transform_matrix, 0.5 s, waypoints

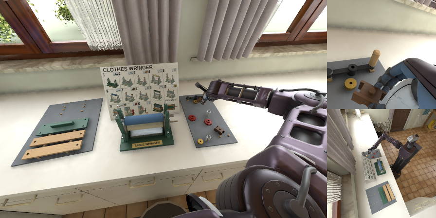R 467 -490 96, 29 11 -95, 33 -94 -1, 20, tips 12 24 104, 20 56 105, 5 56 105, -8 35 48, -18 34 43. Base. Head -28 46. Camera 121 -42 560, 61 -32 -72, -47 -88 0
matrix: 0.897 0.332 0.293 0.467 0.313 -0.943 0.109 -0.490 0.312 -0.006 -0.950 0.096; gripper: 0.020; thumb: 0.012 0.024 0.104; index: 0.020 0.056 0.105; middle: 0.005 0.056 0.105; ring: -0.008 0.035 0.048; little: -0.018 0.034 0.043
base: 0.000 0.000 0.000
head: -0.487 0.803

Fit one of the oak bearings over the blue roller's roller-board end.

matrix: 0.571 0.801 0.179 0.485 0.761 -0.598 0.252 -0.348 0.309 -0.008 -0.951 0.194; gripper: 0.005; thumb: 0.016 0.050 0.093; index: 0.018 0.040 0.100; middle: 0.004 0.043 0.100; ring: -0.008 0.034 0.048
